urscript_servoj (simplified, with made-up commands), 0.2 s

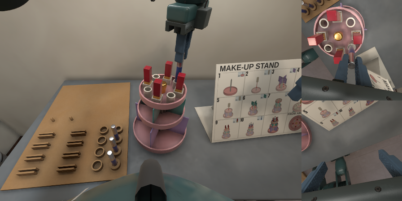R joints 137 80 -102 121 -64 115 -125, 302 -351 319, -1 -1 -100, -16 -99 1, 110. L joints 125 -6 -106 61 -50 91 -65, 457 -83 326, 0 -1 -100, 80 -60 0, 15. Torso joints 318. Base. Camera 111 0 498, 71 0 -70, 0 -100 0
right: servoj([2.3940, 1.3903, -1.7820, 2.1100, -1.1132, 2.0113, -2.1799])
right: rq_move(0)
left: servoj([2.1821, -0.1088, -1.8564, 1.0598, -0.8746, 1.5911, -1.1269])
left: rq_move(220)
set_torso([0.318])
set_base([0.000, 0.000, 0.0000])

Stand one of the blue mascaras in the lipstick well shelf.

left: servoj([2.1694, -0.1031, -1.8627, 1.0837, -0.8835, 1.5684, -1.1167])
left: rq_move(254)
set_base([0.000, 0.000, -0.0001])
